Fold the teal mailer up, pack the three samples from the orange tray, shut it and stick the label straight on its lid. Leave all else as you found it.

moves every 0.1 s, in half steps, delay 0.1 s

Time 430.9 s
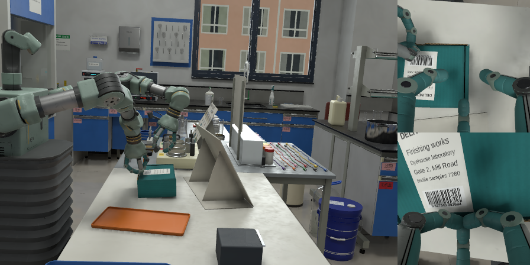C510 R445619650511596526442527424000t500492631i507503631m494503632e427528574 L460597683463593495443482580052t500534646i529483647m470483647e414530703

R504504498
Rm502499499
R501504499
hold
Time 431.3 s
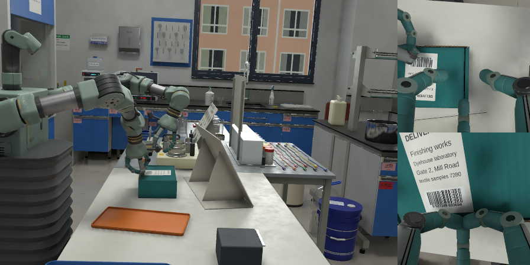C510 R445619650511596526442527424000t500492631i507503631m494503632e427529574 L460597683463593495443482580052t500534646i529483647m470483647e414530703

hold
R500498497 L496522510t500502500i502499500m499499500
R501494499 L493548524t500503500i503498500m497499500
R507486498 L491568536
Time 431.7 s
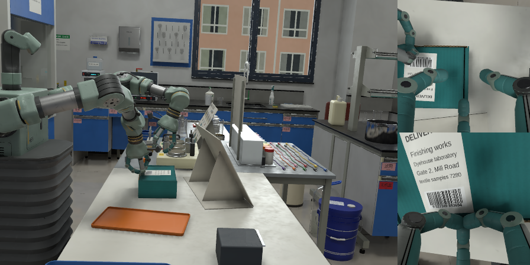C510 R446619650511596526441527424000t500492631i507503632m493503632e427529574 L460600684463593495443482580054t500535646i530482647m470482647e414532705

R516478498 L491570536t500502500m498499500
R524476498500502500500 L491560527
R528482497t500498501i501501501m500499500 L492550514
R523494497t500500501i499500501m501499500 L494540506
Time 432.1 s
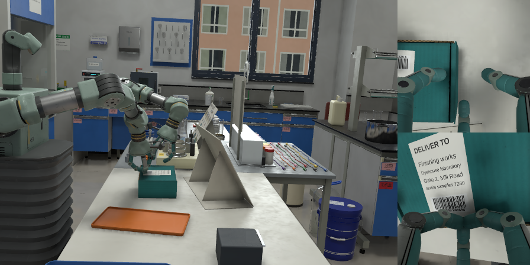C510 R449616650511596525441527424000t500492631i507503632m493503632e427528573 L459611690463593495443482580058t500537646i532481647m468482647e413537707

R515506495500502500500 L496534502
L496522499
R501504499t500502500
Rt500498500i500500499m500499499
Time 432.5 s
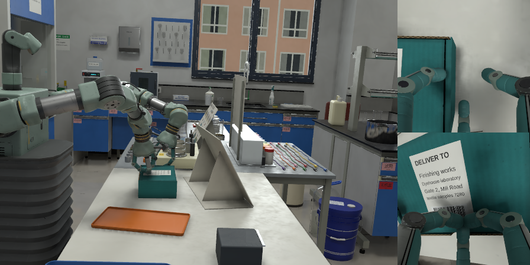C510 R452617650511596525440526424001t500491633i507504633m493503633e427530573 L459617690463593495443482580058t500537646i532481647m468482647e414541708

Rt500499498i498499497m502498497
Rt500500498
Rt500503497i495498495m506497495 L497498497
Rt500506497i492496494m509495494 L499504499
Rt500502499i497499498m504498498 L499510499
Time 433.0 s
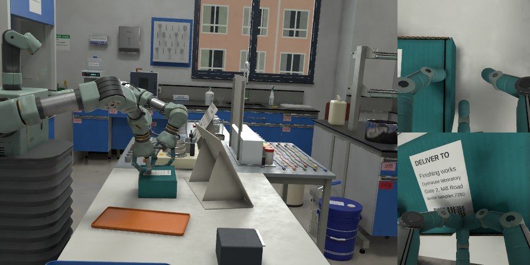C510 R452617650511596525440527424000t500490631i506503631m494503632e427530574 L459617690463593495443482580058t500537646i532481647m468482647e414542708

Rt500501500i499500500m502498499 L497512497
L496516499
L496516499
L496516502503500500500i500497502
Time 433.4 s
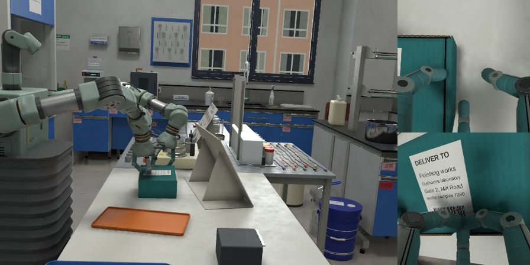C510 R452617650511596525440527424000t500490632i507503632m494502632e427530574 L459618690463593494443483580058t500537646i533483645m468482647e414542708

hold
L494516503i499495503
Rt500502499
Ri498500499 L493516502i499494503
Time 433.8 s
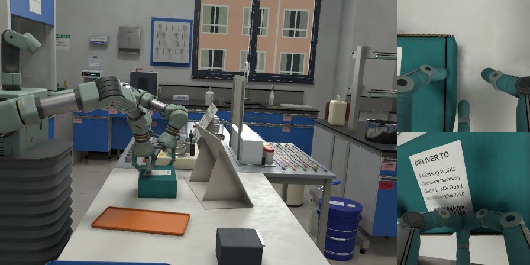C510 R452617650511596525440527424000t500490632i507503632m494502632e427531574 L459618690463593493443483580058t500537646i534484645m468482647e414543708

Li498493503
Li498493504
Li498492504
hold
R499504499 L493518502i498491504
R499510501 Li498490503
R499516501
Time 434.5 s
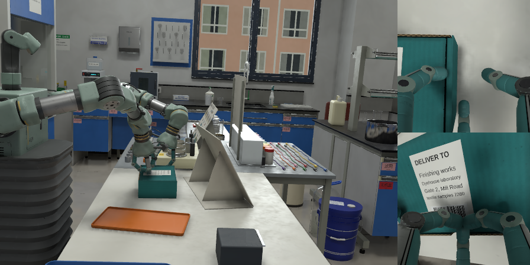C510 R452617650511596525440527424000t500490632i507503632m494503632e427531574 L459618690463592492443484580058t500537646i533484646m468482647e414543708

R500516500 Li499489503
R500514497
R500512497 Li499488503
hold
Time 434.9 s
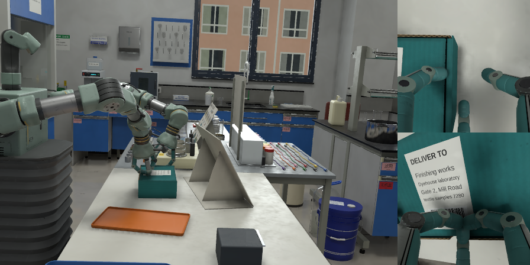C510 R452620650511596525440527424000t500490632i506503631m493502632e428532574 L459618690463592492443484580058t500537646i532484646m468482647e414543708

R500508497 Li500488503
Li500487503
hold
hold
R510506498 Li500486503
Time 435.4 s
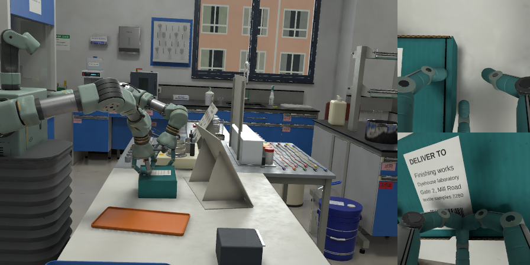C510 R452620650511596525440527424000t500490632i506502630m493502632e428533575 L459618690463592492443484580058t500537646i532483646m468482647e414543708

R527504501
R547504503501500499500
R557504505
R558506503 Li501486503
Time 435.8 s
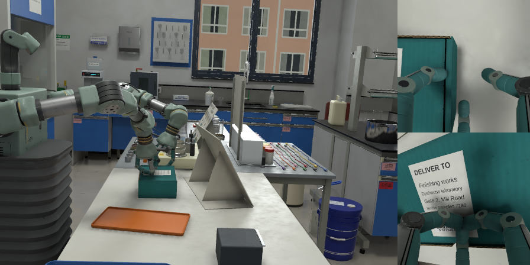C510 R457620651512596525440527424000t500490632i505503630m493502632e428534575 L459618690463592492443484580058t500537646i532482646m468482647e414543708

R558506503m502499499 Li501485503
R558506503501500499500
R559506502 L496518499
R555506506 Li501485503
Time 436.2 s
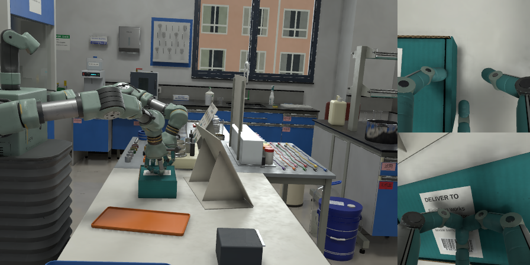C510 R467619652512596525440528425000t500491632i505503630m493502631e428541579 L459618690463592492443484580058t500537646i532482646m468482647e414543708

R546506513501500499500
R527506523503500497500 Li501484503
R508506532504498496500
R485508530i500499500
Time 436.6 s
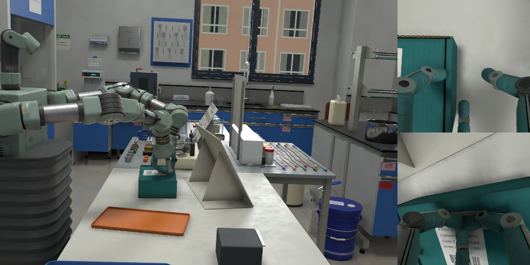C510 R473619655513596526440528425000t500491632i505504630m493502632e427545583 L459618690463592492443484580058t500537646i532482646m468482647e415543708

R464508521504498498500i500499500
R448508505 Li502483502
R439506497
R436506494 Li501483502
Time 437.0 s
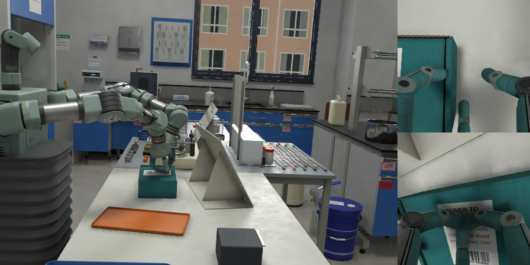C510 R468619658515595527442531425000t500490632i507501630m493502632e426543584 L459618690463592492443484581058t500537646i533482647m468482647e414543708

R438506493504500501500 L494516497i501483502
R438506493
R439506491
R445506500 Li501483502
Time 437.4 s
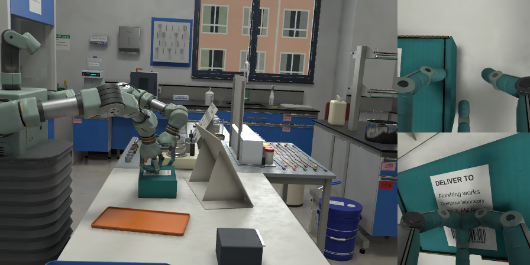C510 R458619657515595528442532425000t500490632i507501630m493502632e427537579 L459618690463592492443484581058t500537646i533482646m468482647e414543708

R456506514503500500500
R475506526504498498500
R498506531504498498500
R519506526506498497500 Li501482502
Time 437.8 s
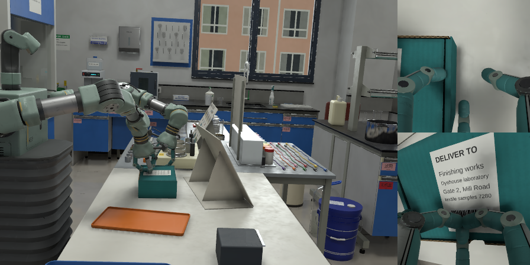C510 R452620660516594530443533425000t500490632i507502630m493502632e426534581 L459617690463593493443484581058t500537646i532481646m468482647e414543708

R539506518i498500500
R551506510506500497500
R558508506 Li502483502
R558508503506500497500
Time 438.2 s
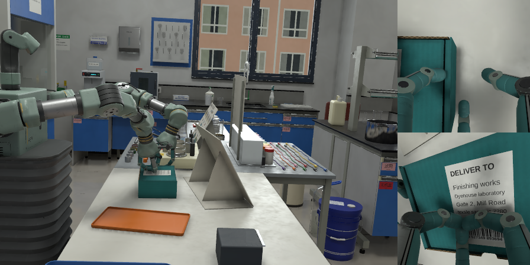C510 R458619663518593531443536426000t500490632i505503630m493502632e426538583 L458617690463593493443484580058t500537646i532481646m468482647e414543708

R558508503
R559508502504498496500
R559508502504498496500 Li503484502
R548508502
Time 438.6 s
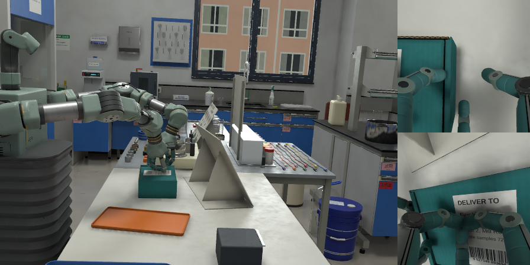C510 R469619664520592533445538426000t500490632i505502630m492502632e426544585 L459617690463593492443484580058t500537646i532481646m468482647e414543708

R531508499504500498500
hold
Li504484503
hold
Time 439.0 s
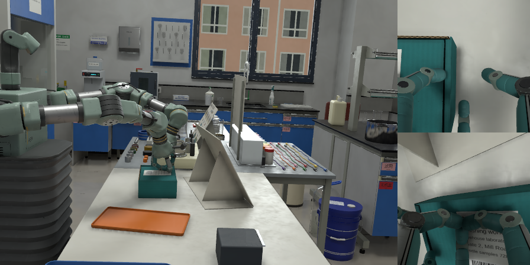C510 R473619665521592534445540427000t500490632i505502630m492502632e425546586 L459617690463593492443484580058t500537646i532481646m468482647e414543708

hold
R501504496 L497514497
R500500497 L497510497
R498490496 L497504497i505484502
R496478496t500503499 L496498496
R491462492t500502500i501501501m501500500 L496488496i504485502
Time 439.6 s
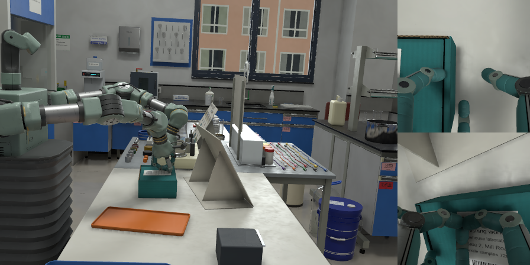C510 R473618665520592534445540427000t500491632i506503631m493502632e426545585 L459617690463592493443483580061t500537646i534477648m468482647e414542708

R487448488t500498500i505503501m496502500 L493474499i502489501
R481440479t500495500i507504501m494503500 L485446510i498493499
R477440475t500496500i506503501 L474422522t500502500i498507498m498499500
R471444467t500494500i506503501m494504500 L460416539i498511498
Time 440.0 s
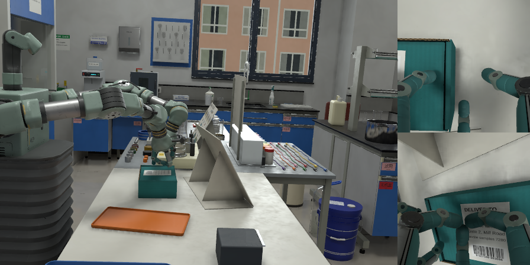C510 R472610662520592535445540427008t500488632i511506632m489504632e426539582 L458612691463593495443482580066t500537646i535466648m468482647e413540709

R467452457i504502501 L446424553t500504500i500511499m497498500
R465458447t500495500i504503500m495504500 L435434568i501508499e440470556
R462460441t500496500i503502500 L428440575t500504500i503503499m497498500e433484564
R459460439t500495501i504503500m496503501 L425442578e429488562
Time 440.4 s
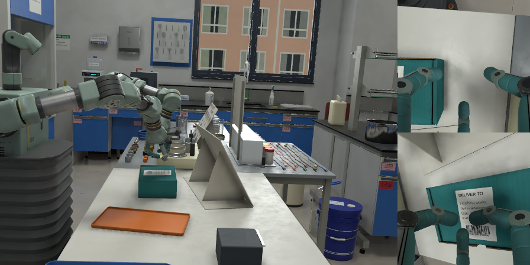C510 R466602655521591535445540427020t500482632i516509633m484508632e427529574 L449599701463593495443482580065t500541646i535478647m465480647e404531717

R458458437t500496500 L425442578t500504500i504499500m496498500e429484554
R458460437t500495500i504503500m496503500 L424442577e430488550
R459460436t500497500m498502500 L428444572t500502500e433488541
R459460436t500495500i505503500m496503500 L449460551e457492525
